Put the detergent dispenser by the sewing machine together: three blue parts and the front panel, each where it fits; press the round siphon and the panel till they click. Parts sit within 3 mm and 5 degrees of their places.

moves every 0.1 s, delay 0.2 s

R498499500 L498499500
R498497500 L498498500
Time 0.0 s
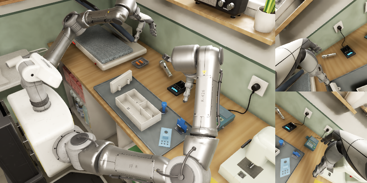C541 R556650418500600500578500562104t509490633i525612635m507613635r489613631e534646329 L512650526500600500422500438104t509510633i525388635m506387635r489387631e417638541

R498492500e501494502 L498493500e502495500
R498486501e501487502 L498486500e502488500
R498479500e501481502 L498479500e502482500
R498475500e502479504 L498475500e502478499
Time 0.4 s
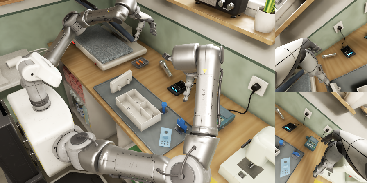C541 R556648418500600500578500562104t509490633i525612635m507613635r489613631e534645329 L512648526500600500422500438104t509510633i525388635m506387635r489387631e417638541

R498472500e502477505 L498472500e502476498
R499474500e502478504 L499475500e502478499
R499475500e501478503 L499476500e502479499
R498479500e501480502 L498479500e502481500
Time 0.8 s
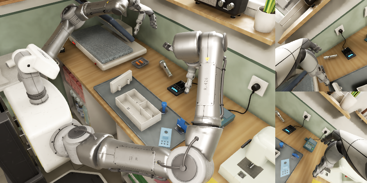C541 R556637418500600500578500562104t509490633i525612635m507613635r489613631e535636330 L511638526500600500422500438104t509510633i525388635m506387635r489387631e417628541

R498479500e501480502 L498479500e502481500
R498479500e501480501 L498480501e501481501
R498477500e501479502 L498477501e502479500
R498477500e501479502 L498477500e502479500
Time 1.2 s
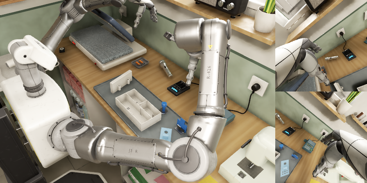C541 R556628418500600500578500562104t509490633i525612635m507613635r489613631e535627330 L512629526500600500422500438104t509510633i525388635m506387635r489387631e417619541

R498477501e501479503 L498477499e502479500
R498478500e501479502 L498478500e502480500
R498478500e501479502 L498478501e502480500
R498478500e501480502 L498478501e502480500
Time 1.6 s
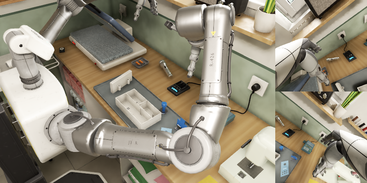C541 R556619418500600500578500562104t509490633i525612635m507613635r489613631e535618330 L512620526500600500422500438104t509510633i525388635m506387635r489387631e417610541

R498480501e501481502 L498480500e501481500
R498484500e501483500 L498485500e501484501
R498490500e501489500 L498491500e501490502
hold
